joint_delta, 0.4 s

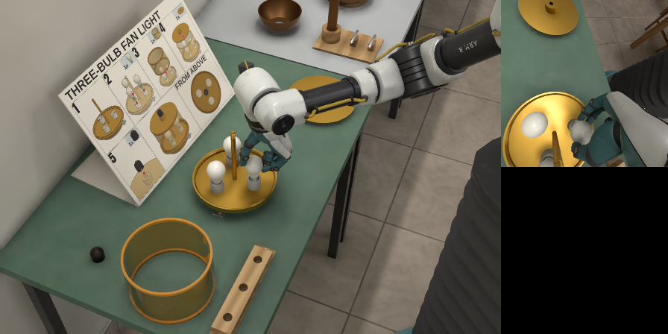R joints 2 39 95 38 -105 -167, 353 -482 103, 46 -12 -88, -87 13 -47, 34, tips 15 22 124, 24 71 125, 6 71 125, -10 40 65, -21 39 58. Torso joints 439. Base. Camera 731 347 1115, -27 -61 -75, -91 41 -1

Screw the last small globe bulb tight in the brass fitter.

R539490466545500854484t501518496i499491498m499493498r500500496l501500496 B500500500
